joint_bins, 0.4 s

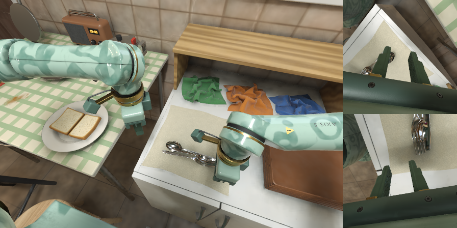R joints 101 22 -109 121 -128 88 -18, 377 -57 84, -1 0 -100, 100 5 -1, 34. L joints 95 53 -86 131 120 -112 57, 404 198 163, 1 0 -100, 84 55 1, 34. Torso joints 220. Base. Head 19 52. Camera 191 24 546, 59 20 -79, 32 -95 0

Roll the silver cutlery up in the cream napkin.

121 128 122 129 118 125 138 78 94 114 122 128 87 137 87 78 128 128 128 128 128 128
